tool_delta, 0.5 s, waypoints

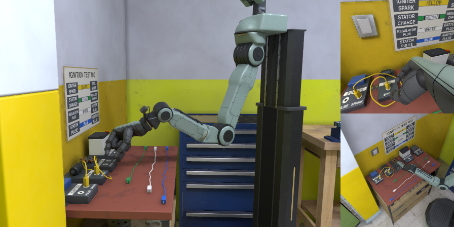R -230 310 1086, -38 75 -54, -84 -4 55, 14, tips 20 33 149, 21 80 150, 8 54 85, -13 48 79. Base. Camera 413, 0 14 99, 100 0 0

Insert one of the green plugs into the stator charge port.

R456460471529509474499t500500500i500500500m500499504r500500501 B500500500
